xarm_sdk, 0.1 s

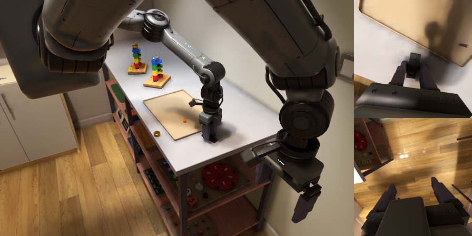R 346 -524 259, 0 0 -100, 0 -100 0, 94. L 493 -33 21, 0 0 -100, 94 33 0, 36. Base. Camera 23 -733 686, 34 75 -57, 90 -43 -3
right.set_servo_cartesian([345.8, -523.7, 258.6, -180.0, 0.0, 0.0])
right.set_gripper_position(850)
left.set_servo_cartesian([492.7, -32.6, 20.9, 179.8, 0.1, 109.4])
left.set_gripper_position(326)
base.move(0.0, 0.0, 0.0)

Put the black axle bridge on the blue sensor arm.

left.set_servo_cartesian([493.2, -32.3, 13.2, 179.7, 0.2, 109.4])
base.move(0.0, 0.2, 0.0)
